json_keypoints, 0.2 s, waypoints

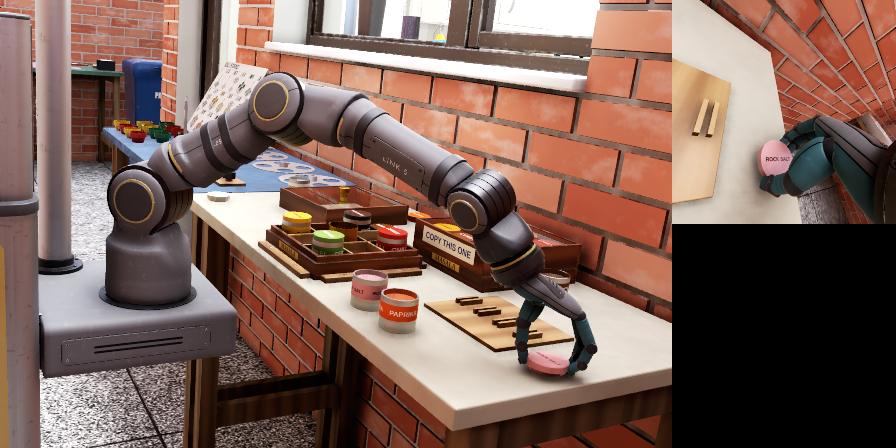R 436 -483 818, 0 0 -100, 77 -64 0, 44, tips 13 11 105, 18 69 105, 3 68 105. Base. Camera -203 -1074 1175, 47 85 -25, 88 -46 9
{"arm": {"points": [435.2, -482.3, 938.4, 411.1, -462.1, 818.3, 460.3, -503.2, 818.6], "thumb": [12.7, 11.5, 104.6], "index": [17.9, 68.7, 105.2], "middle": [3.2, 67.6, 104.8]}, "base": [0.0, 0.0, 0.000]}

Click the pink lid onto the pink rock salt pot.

{"arm": {"points": [433.1, -476.3, 970.9, 415.3, -460.0, 850.8, 451.9, -493.1, 851.0], "thumb": [14.7, 39.4, 97.6], "index": [17.1, 49.1, 101.4], "middle": [3.6, 57.1, 102.1]}, "base": [0.0, -0.1, 0.000]}
